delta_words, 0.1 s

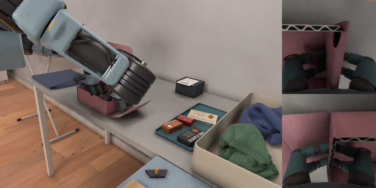R -66 397 786, 16 97 19, -75 0 66, 0, tips 19 -5 108, 19 9 108, -19 7 107, -19 -7 107. L -232 407 916, -1 100 1, -76 -1 65, 9, tips 19 14 106, 19 -11 106, -19 -11 106, -19 14 107. Base. Camera 404, 2 38 93, 100 -5 0

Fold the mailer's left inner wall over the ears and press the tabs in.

R right 1 down 3 near 1 tipaway 0t500505498i500492496m500492493r500508493 L left 1 down 2 tipright 1 close 9t500493496i500508494m500508494r500489491
